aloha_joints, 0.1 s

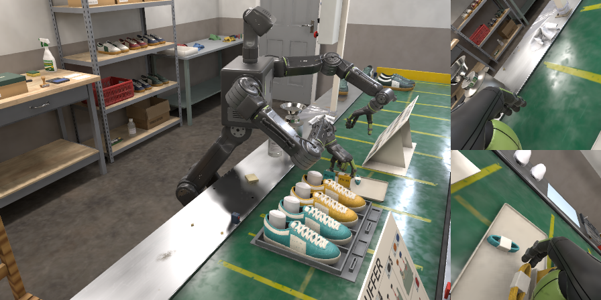R joints 52 10 -85 97 14 -105 97, 441 -5 46, 1 -10 -99, 94 -34 5, 67, tips 15 5 124, 24 87 125, 7 87 125, -10 41 57, -22 41 51. L joints 96 24 -126 56 107 -102 165, 517 307 142, -3 -2 -100, 76 -65 0, 94, tips 15 7 124, 21 -101 126, 4 -101 125, -13 -102 121, -28 -99 105. Torso joints 426. Base. Camera 356 -1493 837, -26 87 -43, 96 28 -1
[1.668, 0.411, -2.202, 0.978, 1.872, -1.783, 2.887, 0.98, 0.015, 0.007, 0.124, 0.021, -0.101, 0.126, 0.004, -0.101, 0.125, -0.013, -0.102, 0.121, -0.028, -0.099, 0.105, 0.908, 0.178, -1.492, 1.695, 0.246, -1.824, 1.696, 0.70, 0.015, 0.005, 0.124, 0.024, 0.087, 0.125, 0.007, 0.087, 0.125, -0.010, 0.041, 0.057, -0.022, 0.041, 0.051, 0.426, 0.000, 0.000, 0.000]

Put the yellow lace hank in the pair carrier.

[1.669, 0.411, -2.202, 0.979, 1.872, -1.784, 2.888, 0.98, 0.015, 0.007, 0.124, 0.020, -0.101, 0.125, 0.004, -0.102, 0.125, -0.013, -0.101, 0.122, -0.028, -0.099, 0.105, 0.968, 0.281, -1.487, 1.884, 0.301, -1.825, 1.605, 0.54, 0.017, 0.032, 0.122, 0.023, 0.074, 0.125, 0.006, 0.073, 0.123, -0.011, 0.042, 0.056, -0.022, 0.042, 0.051, 0.426, 0.000, 0.000, 0.000]
